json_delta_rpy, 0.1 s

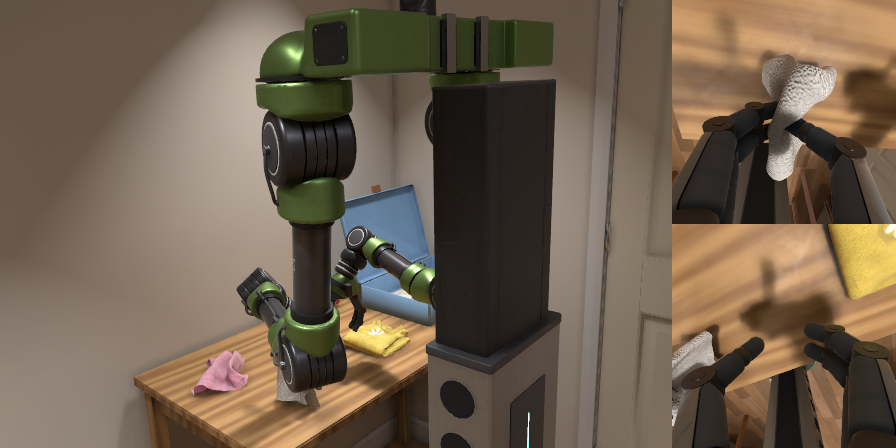R 456 -227 133, 0 0 -100, -34 -94 0, 40, tips 0 -29 145, 12 28 146, -12 28 147. L 442 -25 115, 0 -7 -100, 3 -100 7, 0, tips 0 6 141, 12 -8 144, -12 -8 144. Base. Camera -572 842 782, 68 -70 -24, -73 -69 -5

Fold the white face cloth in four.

{"left": {"position": {"x": -0.7, "y": 5.0, "z": -5.5}, "rotation": {"roll": -1.5, "pitch": 0.1, "yaw": 0.0}}}
